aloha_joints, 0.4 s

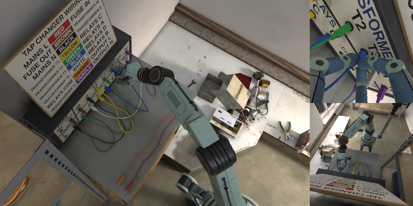R joints 28 16 76 52 37 0, 694 -217 155, 80 4 -60, 35 -84 41, 6, tips 0 -15 144, 2 1 140, -13 8 145. Torso joints 20. Base. Camera 298 244 1246, 16 -36 -92, -84 -54 7
[0.488, 0.274, 1.320, 0.901, 0.638, 0.007, 0.04, 0.000, -0.015, 0.144, 0.002, 0.001, 0.140, -0.013, 0.008, 0.145, 0.020, 0.000, 0.000, 0.000]

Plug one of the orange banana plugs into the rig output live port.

[0.512, 0.198, 1.303, 0.674, 0.766, 0.365, 0.15, 0.000, -0.020, 0.147, 0.016, 0.009, 0.146, -0.017, 0.010, 0.146, 0.020, 0.000, 0.000, 0.000]
